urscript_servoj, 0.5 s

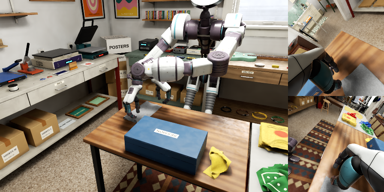R joints 47 39 -27 120 69 -96 -29, 527 -154 873, -13 -16 -98, 17 97 -18, 26, tips 22 35 153, 30 81 155, 6 81 154. L joints 98 -1 -88 70 47 -82 60, 776 -228 877, -15 20 -97, -97 16 18, 26, tips 22 -35 153, 30 -81 155, 6 -82 155. Torso joints 475. Base. Camera 1655 294 1456, -80 -42 -42, -45 89 -2
servoj([0.8138, 0.6740, -0.4773, 2.0916, 1.2113, -1.6706, -0.4993]) # right
rq_move(199) # right
set_thumb([0.022, 0.035, 0.153]) # right
set_index([0.030, 0.081, 0.155]) # right
set_middle([0.006, 0.081, 0.154]) # right
servoj([1.7123, -0.0126, -1.5442, 1.2169, 0.8251, -1.4235, 1.0520]) # left
rq_move(198) # left
set_thumb([0.022, -0.035, 0.153]) # left
set_index([0.030, -0.081, 0.155]) # left
set_middle([0.006, -0.082, 0.155]) # left
set_torso([0.475])
set_base([0.000, 0.000, 0.0000])

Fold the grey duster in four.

servoj([0.8217, 0.6790, -0.4508, 2.1292, 1.2382, -1.6609, -0.4963]) # right
set_index([0.030, 0.082, 0.154]) # right
set_middle([0.006, 0.082, 0.155]) # right
servoj([1.7335, -0.0123, -1.5212, 1.2291, 0.8402, -1.4551, 1.0411]) # left
rq_move(197) # left
set_thumb([0.022, -0.034, 0.153]) # left
